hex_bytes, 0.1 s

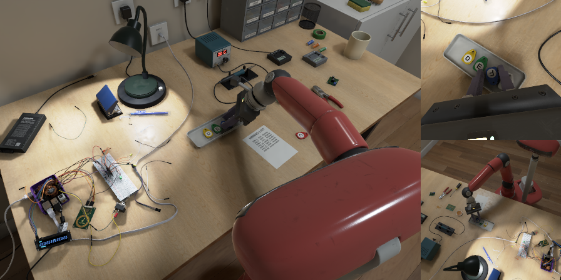R 71 667 631, -60 80 9, 14 0 99, 33. Camera 693, 2 77 63, 100 -3 0

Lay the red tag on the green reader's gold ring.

80080A7328177E77CCB45
